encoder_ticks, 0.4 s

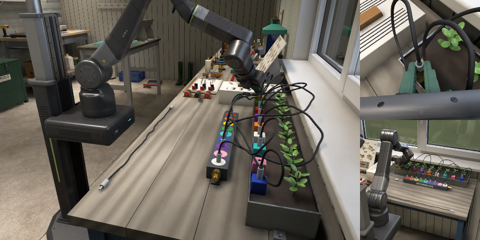R joints -5 47 68 49 44 -78, 723 132 960, 42 56 -71, 80 -60 0, 11. Torso joints 452. Base. Camera 678 -957 1278, -24 89 -39, 97 25 -1
1992,2582,2821,2608,2544,1156,11,452,0,0,2048

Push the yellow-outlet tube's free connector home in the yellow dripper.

1992,2564,2818,2600,2557,1171,0,453,0,0,2048
